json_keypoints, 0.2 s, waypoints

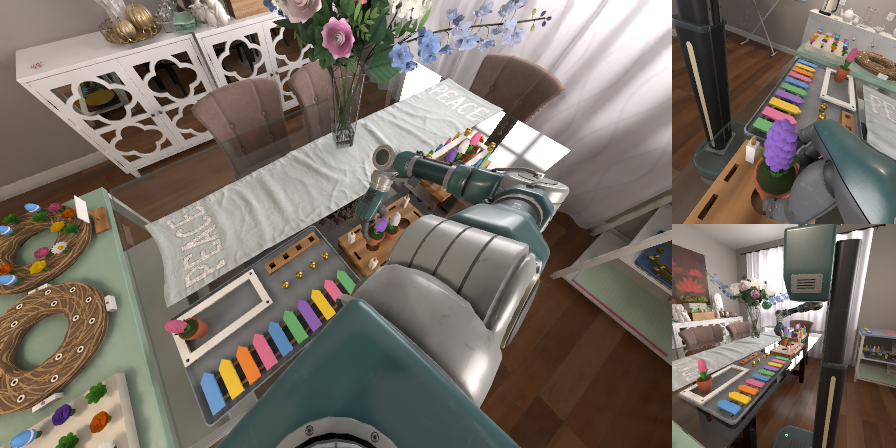R 239 -375 129, -38 5 -92, 11 99 1, 34, tips 15 13 125, 15 79 126, 6 45 63, -10 43 56, -22 42 51. Base. Head -46 60. Camera 97 -54 756, 34 -35 -87, -72 -69 0
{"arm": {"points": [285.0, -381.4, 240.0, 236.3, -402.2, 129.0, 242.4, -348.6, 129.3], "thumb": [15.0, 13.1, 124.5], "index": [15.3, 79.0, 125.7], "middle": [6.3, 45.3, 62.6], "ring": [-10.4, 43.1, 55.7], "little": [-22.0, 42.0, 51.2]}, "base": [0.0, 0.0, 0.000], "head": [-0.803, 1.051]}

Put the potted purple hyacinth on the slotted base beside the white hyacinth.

{"arm": {"points": [282.9, -386.0, 229.9, 234.9, -400.0, 119.0, 239.3, -361.2, 119.1], "thumb": [16.0, 25.7, 123.3], "index": [15.8, 66.2, 123.6], "middle": [6.3, 45.0, 62.5], "ring": [-10.1, 42.7, 55.8], "little": [-21.4, 41.2, 51.5]}, "base": [-0.1, 0.0, 0.000]}
